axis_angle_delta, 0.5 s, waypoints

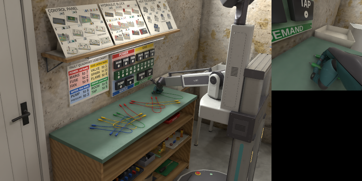R 746 -351 -5, 50 6 -86, 8 -100 -3, 0, tips 19 36 103, 19 57 103, 7 33 80, -8 30 73, -16 31 63. Base. Camera -435 1900 1027, 48 -79 -37, -85 -53 2

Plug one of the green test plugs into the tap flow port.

position: 0.2 -0.7 3.4; rotation: -0.56 -0.05 -0.83 1.3; thumb: -0.1 0.4 -0.2; index: 0.0 -0.5 -0.2; middle: 0.0 -0.1 -0.8; ring: 0.0 -0.2 -0.7; little: 0.0 -0.1 -0.5
base: 0.0 0.0 0.0
